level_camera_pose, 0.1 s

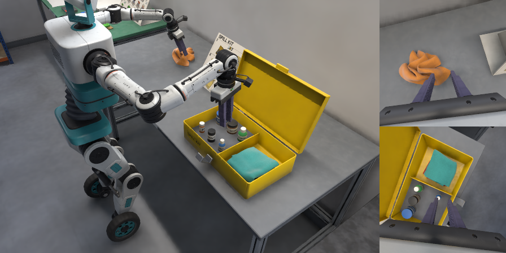R 134 773 932, 5 100 -4, -64 1 -76, 30. L -47 901 1759, 30 94 17, 48 0 -88, 51. Base. Camera 994, -1 65 76, 100 1 0
R534693483505600496436501424030 L488725690530594517548500412051 B500500500

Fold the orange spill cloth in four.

R529692491508600496446501416036 L489728690530594517549500413048
